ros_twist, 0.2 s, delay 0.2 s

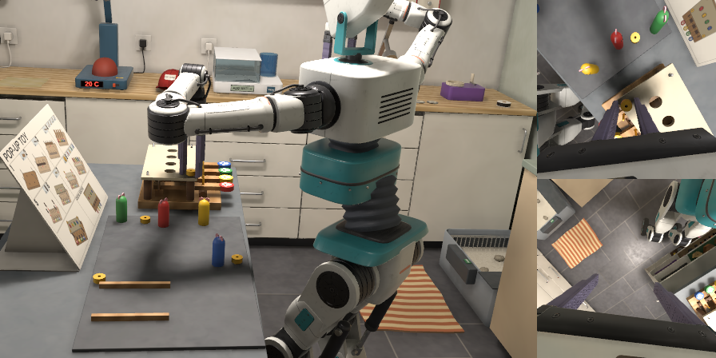R 346 -372 312, 0 0 -100, 0 100 0, 128. L 377 266 109, 0 0 -100, 95 32 0, 35. Base. Camera -763 1410 693, 57 -75 -35, -78 -63 7

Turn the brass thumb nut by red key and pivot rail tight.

right_twist: {linear: {x: 0.000, y: 0.000, z: 0.000}, angular: {x: 0.00, y: 0.00, z: 0.00}}
right_gripper: {position: 0.128}
left_twist: {linear: {x: 0.000, y: 0.000, z: 0.000}, angular: {x: 0.00, y: 0.00, z: 0.00}}
left_gripper: {position: 0.000}
cmd_vel: {linear: {x: 0.000, y: 0.000}, angular: {z: 0.00}}
